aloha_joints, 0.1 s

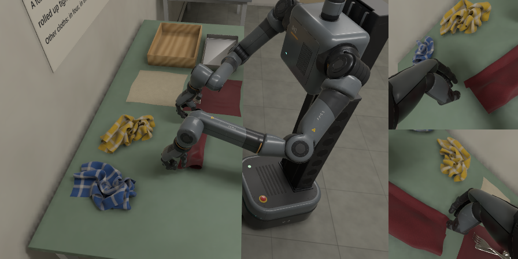R joints 33 19 -44 99 17 -100 75, 550 -48 58, -25 11 -96, 89 -37 -28, 18, tips 17 30 123, 25 64 125, 6 65 124, -13 40 67. L joints 37 35 -30 83 44 -78 10, 644 213 60, -25 10 -96, -89 36 27, 18, tips 17 -29 124, 25 -64 125, 6 -64 125, -13 -40 66. Torso joints 667. Base. Camera 729 864 963, -15 -66 -73, -98 21 1
[0.647, 0.603, -0.532, 1.455, 0.768, -1.367, 0.173, 0.19, 0.017, -0.029, 0.124, 0.025, -0.064, 0.125, 0.006, -0.064, 0.125, -0.013, -0.040, 0.066, 0.568, 0.338, -0.773, 1.720, 0.295, -1.738, 1.305, 0.19, 0.017, 0.030, 0.123, 0.025, 0.064, 0.125, 0.006, 0.065, 0.124, -0.013, 0.040, 0.067, 0.667, 0.000, 0.000, 0.000]

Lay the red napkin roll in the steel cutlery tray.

[0.563, 0.660, -0.467, 1.596, 0.762, -1.333, 0.180, 0.19, 0.017, -0.030, 0.123, 0.025, -0.064, 0.125, 0.006, -0.064, 0.125, -0.013, -0.040, 0.066, 0.574, 0.329, -0.823, 1.775, 0.209, -1.770, 1.352, 0.19, 0.017, 0.029, 0.124, 0.025, 0.065, 0.125, 0.006, 0.065, 0.125, -0.013, 0.040, 0.066, 0.667, 0.000, 0.000, 0.000]
